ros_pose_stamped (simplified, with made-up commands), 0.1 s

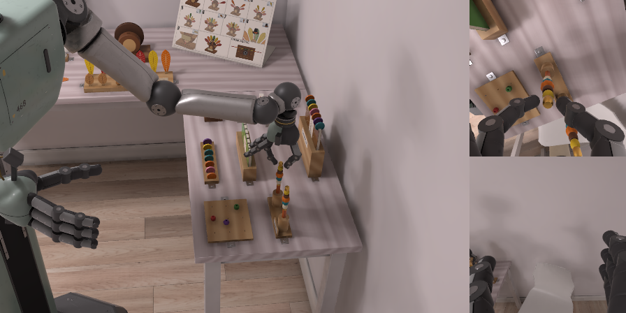R 477 -345 651, 89 43 -18, 44 -90 2, 126, tips 0 -75 145, 23 74 147, 0 74 147, -23 74 147. L 639 388 188, 0 0 -100, 99 -10 0, 19, tips 0 19 145, 23 -103 129, 0 -17 147, -23 -101 131. Base. Camera 899 -936 1334, -22 73 -64, 95 31 3
right_pose: {position: {x: 0.4765, y: -0.3448, z: 0.6512}, orientation: {x: -0.747, y: -0.179, z: -0.626, w: 0.137}}
right_gripper: {position: 0.1261}
right_thumb: {thumb_x: 0.0000, thumb_y: -0.0753, thumb_z: 0.1451}
right_index: {index_x: 0.0230, index_y: 0.0736, index_z: 0.1467}
right_middle: {middle_x: 0.0000, middle_y: 0.0736, middle_z: 0.1467}
right_ring: {ring_x: -0.0230, ring_y: 0.0736, ring_z: 0.1467}
left_pose: {position: {x: 0.6388, y: 0.3883, z: 0.1880}, orientation: {x: 0.743, y: 0.670, z: 0.001, w: 0.002}}
left_gripper: {position: 0.0192}
left_thumb: {thumb_x: 0.0000, thumb_y: 0.0195, thumb_z: 0.1449}
left_index: {index_x: 0.0230, index_y: -0.1027, index_z: 0.1290}
left_middle: {middle_x: 0.0000, middle_y: -0.0175, middle_z: 0.1466}
left_ring: {ring_x: -0.0230, ring_y: -0.1008, ring_z: 0.1309}
base: {forward: 0.0000, left: 0.0000, turn_left: 0.000}

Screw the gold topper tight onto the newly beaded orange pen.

right_pose: {position: {x: 0.4764, y: -0.3449, z: 0.6512}, orientation: {x: -0.746, y: -0.179, z: -0.626, w: 0.137}}
left_pose: {position: {x: 0.6391, y: 0.3874, z: 0.1882}, orientation: {x: 0.559, y: 0.829, z: -0.002, w: -0.001}}
left_gripper: {position: 0.0194}
left_thumb: {thumb_x: 0.0000, thumb_y: 0.0196, thumb_z: 0.1449}
left_index: {index_x: 0.0230, index_y: -0.1030, index_z: 0.1285}
left_middle: {middle_x: 0.0000, middle_y: -0.0170, middle_z: 0.1465}
left_ring: {ring_x: -0.0230, ring_y: -0.1030, ring_z: 0.1287}
base: {forward: 0.0001, left: -0.0001, turn_left: 0.000}
